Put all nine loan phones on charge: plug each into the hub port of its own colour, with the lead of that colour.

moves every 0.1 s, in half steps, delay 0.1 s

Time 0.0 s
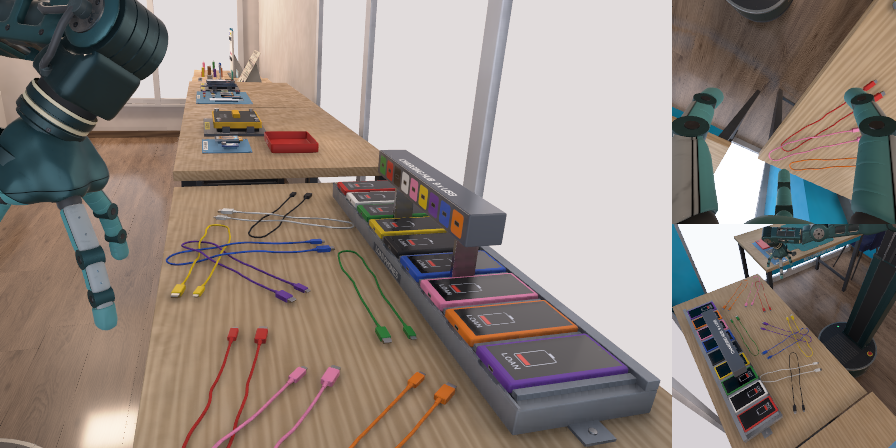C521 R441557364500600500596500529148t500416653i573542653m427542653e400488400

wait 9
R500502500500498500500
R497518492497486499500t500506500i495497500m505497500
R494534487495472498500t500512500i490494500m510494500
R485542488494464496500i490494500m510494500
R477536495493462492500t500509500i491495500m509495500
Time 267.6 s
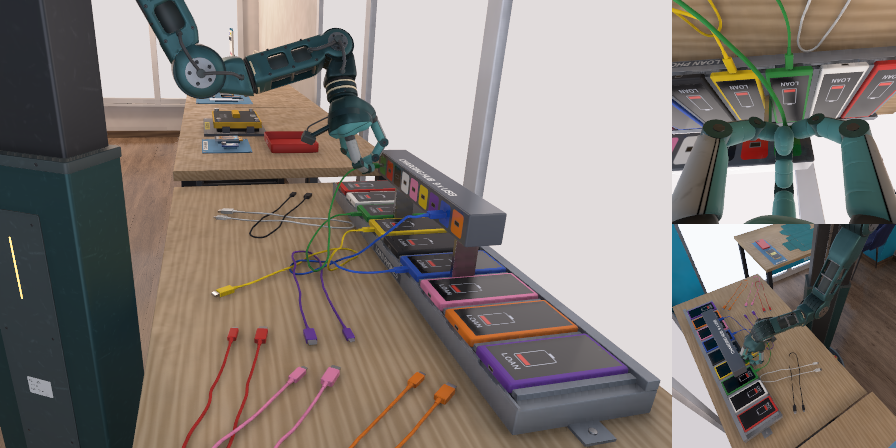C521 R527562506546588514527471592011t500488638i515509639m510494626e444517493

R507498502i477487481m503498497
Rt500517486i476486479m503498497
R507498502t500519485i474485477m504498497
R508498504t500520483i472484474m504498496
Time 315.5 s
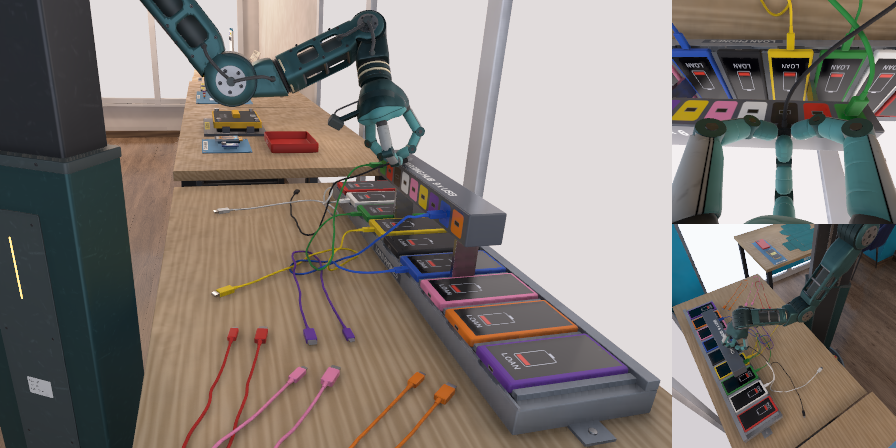C521 R538554488539592505525484596009t500483636i516509636m497502632e459520490

hold
R498516501i497499499
R498520501i497499499
R498522501500500500500i497499499
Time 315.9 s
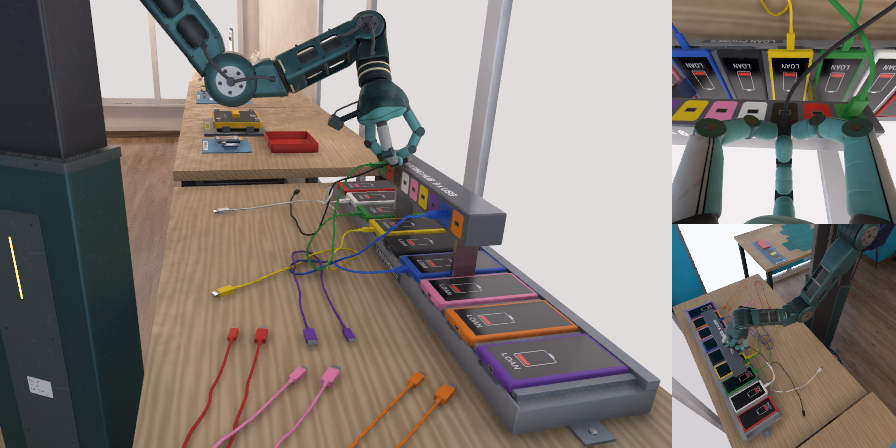C521 R538554488539592505525484596010t500483636i516509636m496502631e459520490

R498522501t500501499i497499499
R498522501t500501500m498501505
hold
R498522501i498499499
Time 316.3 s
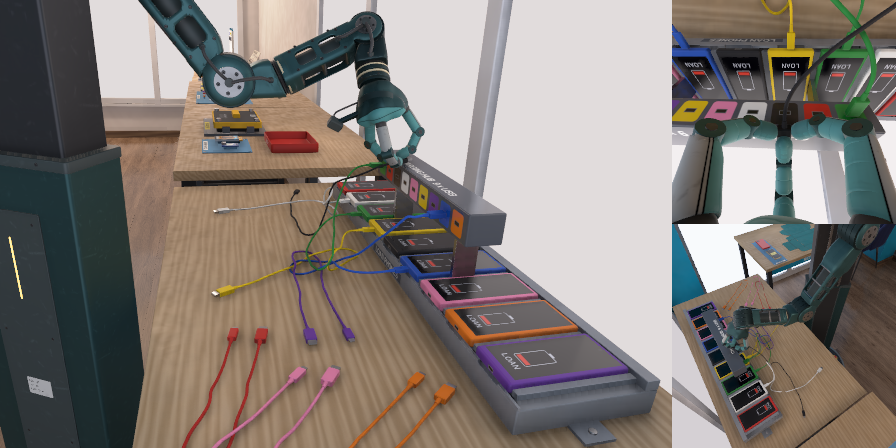C521 R538555488540591505525484596010t500483636i516509636m496502631e458520490

hold
hold
R500522500
R503522501
hold
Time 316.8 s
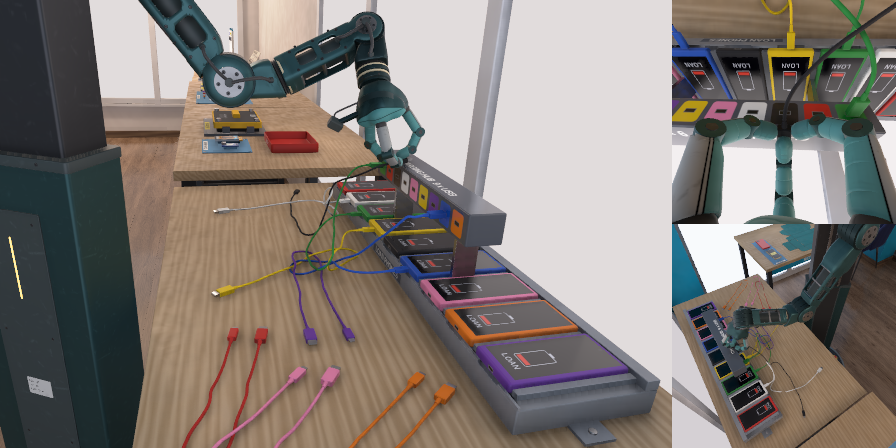C521 R538555488540591505525484596010t500483636i516509636m496502630e459520490

R503520501
R503520501
hold
hold
Rt500503498i496498498m500500504
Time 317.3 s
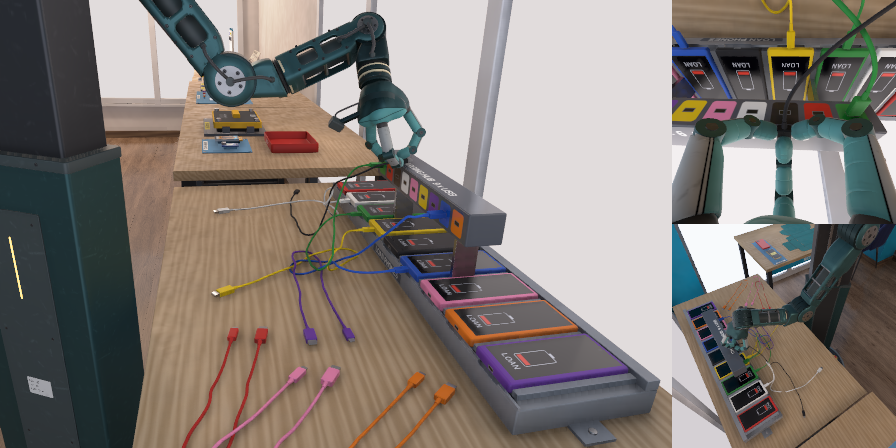C521 R539555488540592505525484596009t500483636i515509636m497502630e459520490

R500520500t500505497i493496496m503498503
Rt500507496i490494494m505497501
hold
R500518500t500507496m502499503
R500514500m499501505
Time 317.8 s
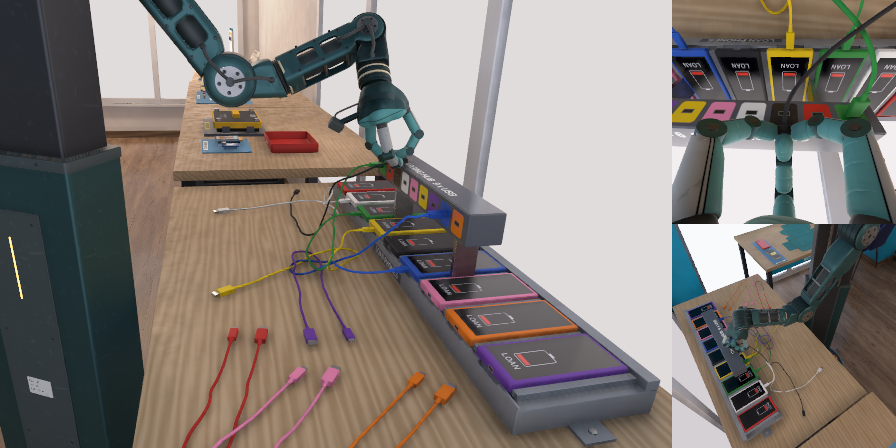C521 R538555488540592506525484596007t500484636i514508635m503499626e459520490

R502508499t500507496m497502507
R500504500500500500500
R500496500499500498500
R497490499i491494493
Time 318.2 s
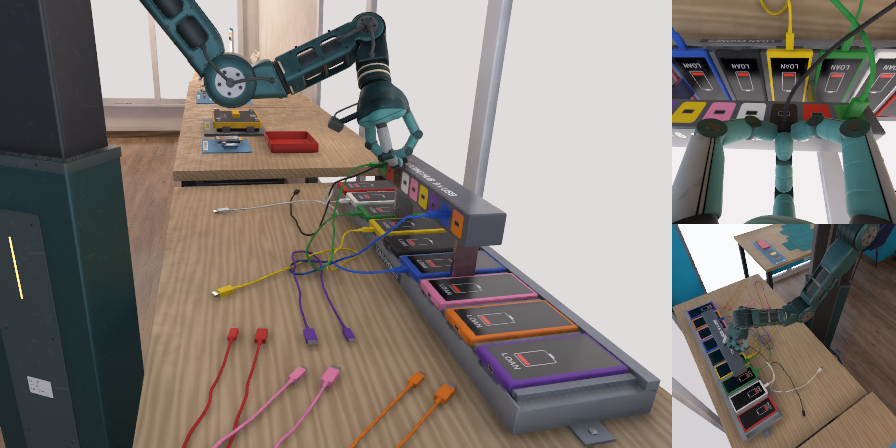C521 R538555488540592506525483595007t500484636i514508636m503498628e458520490

R495486498499500496500i491493493
R490486497501500496500i491493493
Ri491493492m496502506
R497496499i491493492
